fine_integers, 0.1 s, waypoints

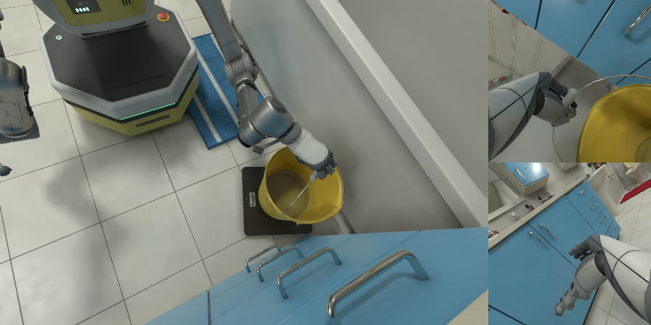R 582 -298 590, 91 38 -18, 39 -92 3, 104, tips 9 -10 133, 25 112 135, 7 113 135, -11 113 131. L 766 384 395, 37 50 -78, -82 -21 -52, 0, tips 18 -48 132, 26 -61 135, 6 -54 132, -11 -57 131. Camera 805 13 995, -23 27 -93, 43 89 15
58176,-29784,59049,-21937,-4814,-18470,10370,876,-994,13308,2491,11222,13493,654,11266,13535,-1140,11305,13136,76646,38360,39472,-20388,14005,-354,0,1843,-4849,13160,2586,-6074,13483,556,-5363,13175,-1077,-5748,13053

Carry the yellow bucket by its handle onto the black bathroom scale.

58165,-29832,59079,-21930,-4821,-18481,10370,877,-993,13308,2491,11221,13493,655,11266,13535,-1140,11305,13136,74768,37366,39441,-20722,13417,-207,0,1840,-4533,13163,2588,-6397,13485,555,-5699,13172,-1077,-6090,13062
